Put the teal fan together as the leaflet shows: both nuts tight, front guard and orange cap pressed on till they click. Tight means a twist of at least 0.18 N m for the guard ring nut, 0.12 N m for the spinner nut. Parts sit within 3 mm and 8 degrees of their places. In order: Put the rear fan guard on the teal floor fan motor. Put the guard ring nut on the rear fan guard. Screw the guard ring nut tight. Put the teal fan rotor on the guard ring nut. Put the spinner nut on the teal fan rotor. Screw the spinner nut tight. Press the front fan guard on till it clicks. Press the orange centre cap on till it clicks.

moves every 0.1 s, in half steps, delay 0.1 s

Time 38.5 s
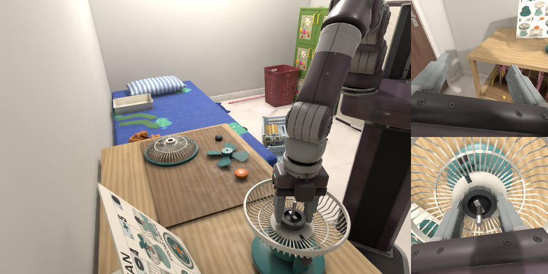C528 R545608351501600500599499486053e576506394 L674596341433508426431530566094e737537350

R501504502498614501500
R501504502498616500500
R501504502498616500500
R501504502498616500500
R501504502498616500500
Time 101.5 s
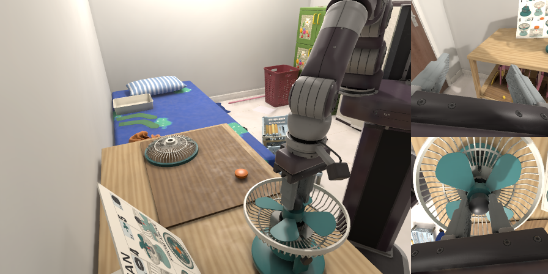C528 R545597351500600501403501476031e579501398 L673596341433508426431530566094e737537350

R502498500498604501500
R502498500498564501500
hold
hold
R502498500500500500513
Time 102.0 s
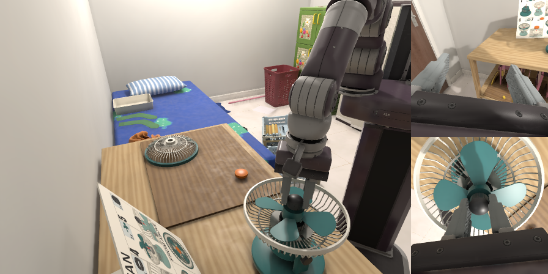C528 R545597351500600500406500535031e579501398 L673596341433508426431530566094e737537350

hold
hold
R500498502500468502500
R500498502500422502500
R500498502502394500500
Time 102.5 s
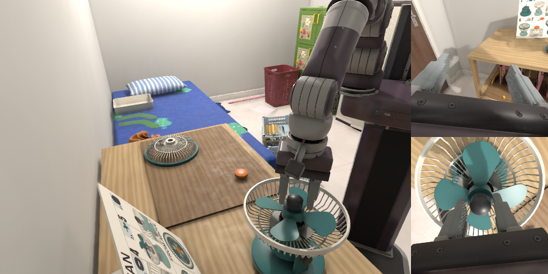C528 R545597351500600500404500527044e579500398 L674596341433508426431530566094e737537350

R500498502502384500500
R500498502502384500500
R500498502502384500500
R501500502502384500500
R501500502502386500500
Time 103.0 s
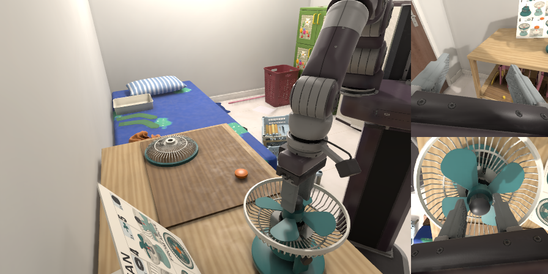C528 R545597351500600500430500429044e579501398 L674596341433508426431530566094e737537350

R500498502502386500500
R500498502502384500500
R500498502502384500500
R500498502502386500500
R500498502502384500500
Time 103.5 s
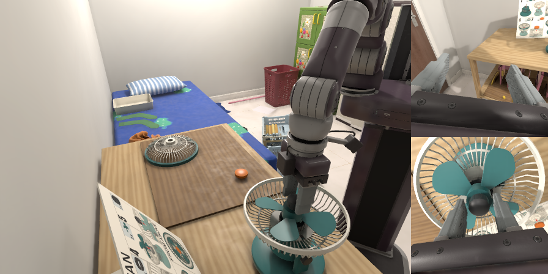C528 R545597351500600500531500405044e579501398 L674596341433508426431530566094e737537350

R501498502502384500500
R501498502502384500500
R500498502502384500500
R500498502502386500500
R500498502502384500500
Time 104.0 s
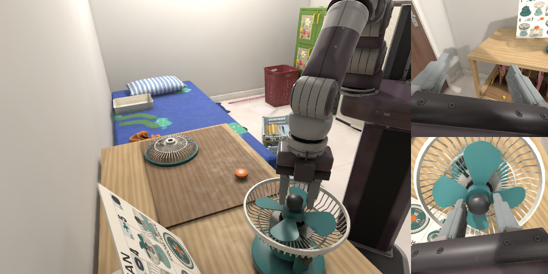C528 R545597351500600500599500484044e579501398 L674596341433508426431530566094e737537350

R501498502502384500500
R501498504502384500500
R501500504502384500500
R500500502500384502500
R500498502500384502500
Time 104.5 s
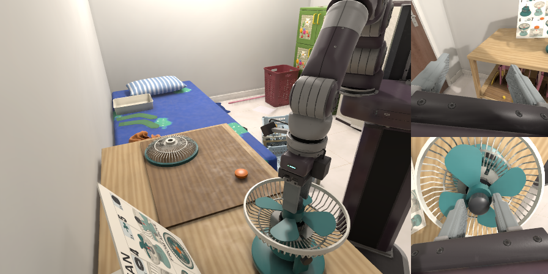C528 R545597351500600500559500581044e579501398 L674596341433508426431530566094e737537350

R500498502502384500500
R500498502502386500500
R500498502502386500500
R501498502502414500500
R501498502500462500500
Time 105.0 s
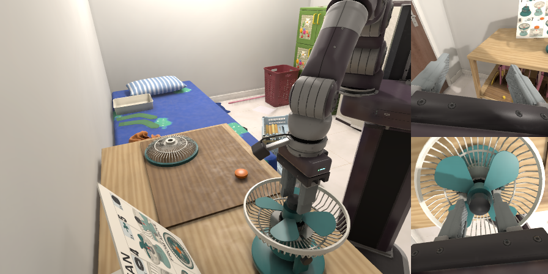C528 R545597351500600500455500590044e579501398 L674596341433508426431530566094e737537350

hold
hold
R500498502500500500460
R500498502500500500460
R500498502500500500464
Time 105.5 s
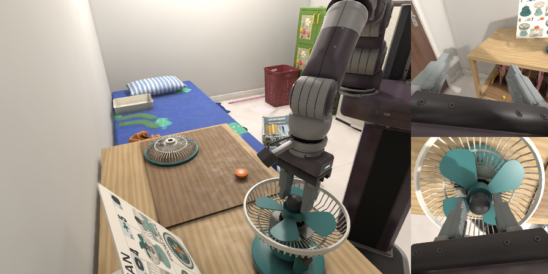C528 R545597351500600500441500580032e579501398 L674596341433508426431530566094e737537350

hold
hold
R502498500498530500500
R502500500498578500500
R501500502498608500500
R500500502498616500500
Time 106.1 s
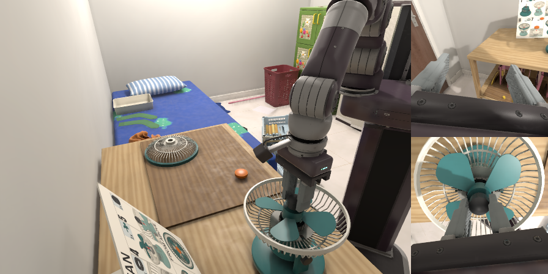C528 R545597351500600500465500594031e579501398 L673596341433508426431530566094e737536350

R500500502496616499500
R501500502496614499500
R501498502496614499500
R501498502496614499500
R501498502496616499500
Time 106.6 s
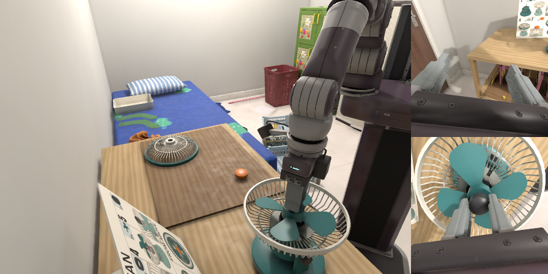C528 R545597351500600500574500567031e579501398 L673596341433508426431530566094e737537350

R501498502498618500500
R501498502498616500500
R501498502498616501500
R501498502498616501500
R501498502498616500500
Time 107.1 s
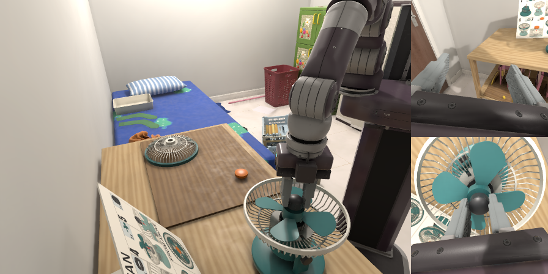C528 R545597351500600500597500474031e579501398 L673596341433508426431530566094e737537350

R501498502498616500500
R503498503496616499500
R503498503496614499500
R503498503498616500500
R503498503496616499500
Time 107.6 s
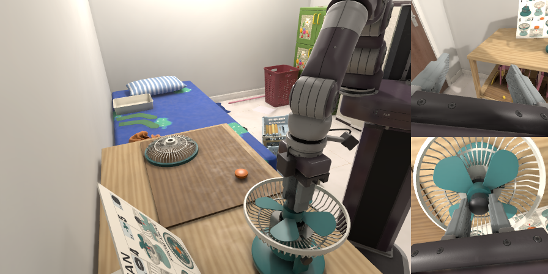C528 R545597351499600500522500402031e579501398 L673596341433508426431530566094e737537350

R504498501496614499500
R502498500496616499500
R502498500496618499500
R502498500496616499500
R502498500496616499500
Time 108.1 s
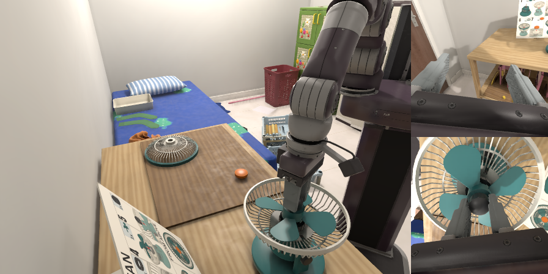C528 R545597351500600501423500436031e579501398 L673596341433508426431530566094e737537350

R502498500496616501500
R502498500496616501500
R501498502498584501500
R501498502498538501500
R501498502500508500500
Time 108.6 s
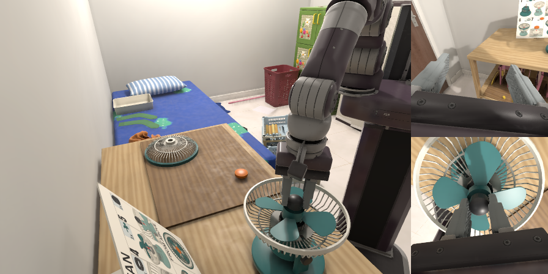C528 R545597351500600500406500534031e579501398 L673596341433508426431530566094e737537350

hold
hold
R502498500500500500513
Re499492498
hold
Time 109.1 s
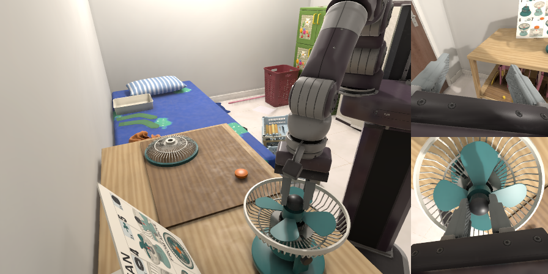C528 R545598351500600500406500535044e579501398 L673596341433508426431530566094e737537350

R500498502500470500500
R499498504500422500500
R499498504501392502500
R500498502501384502500
R502498500502386500500
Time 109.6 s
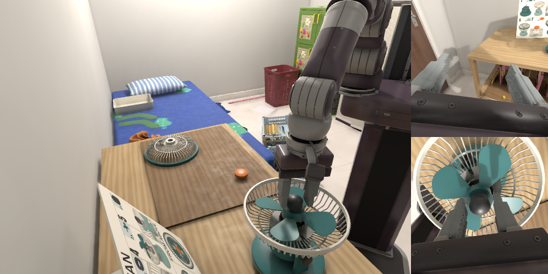C528 R545597351500600500401500486044e579500398 L674596341433508426431530566094e737537350

R501500502502386500500
R500500502502384500500
R500498502502384500500
R500498502502384500500
R501498502502384500500
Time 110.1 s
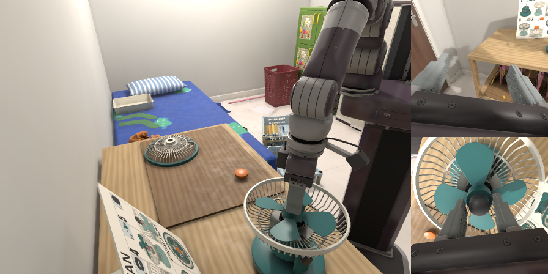C528 R545597351499600500477500403044e579501398 L674596341433508426431530566094e737537350

R501498502502384500500
R500498502502384500500
R499500504502384500500
R499500504502384500500
R501498502502386500500
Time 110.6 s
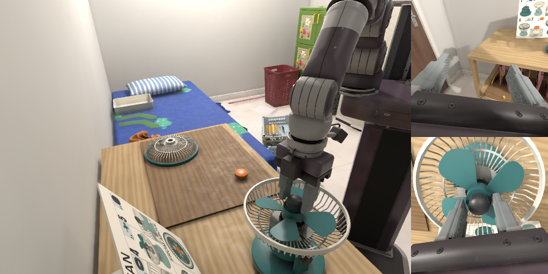C528 R545597351500600500569500427044e579501398 L674596341433508426431530566094e737537350

R501498502502386500500
R500498502502386500500
R500498502501384502500
R500498502501384502500
R501498502502384500500
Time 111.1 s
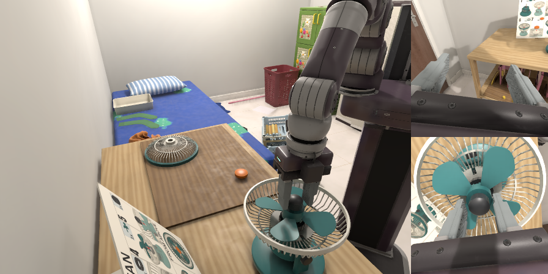C528 R545597351500600500592500538044e579501398 L674596341433508426431530566094e737537350

R501498502502384500500
R500498502502384500500
R500498502502386500500
R500498502500386500500
R500498502500384500500
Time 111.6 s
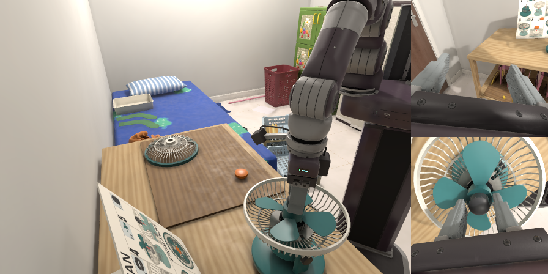C528 R545597351500600500520500598044e579501398 L674596341433508426431530566094e737537350

R501498502501384502500
R501498502501414502500
R500498502500462500500
hold
hold
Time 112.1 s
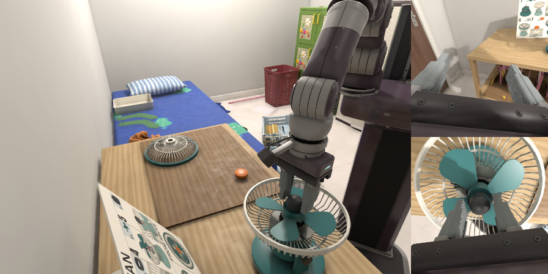C528 R545597351500600500441500581044e579501398 L674596341433508426431530566094e737537350

R501498502500502500460
R501498502500500500460
R500498502500500500464
hold
hold
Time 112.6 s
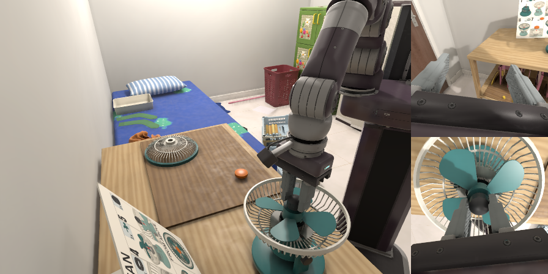C528 R545597351500600500441500581031e579501398 L674596341433508426431530566094e737537350

R500500502498530500500
R500500502498578500500
R500500502498608500500
R500500502498614500500
R500500502496614499500
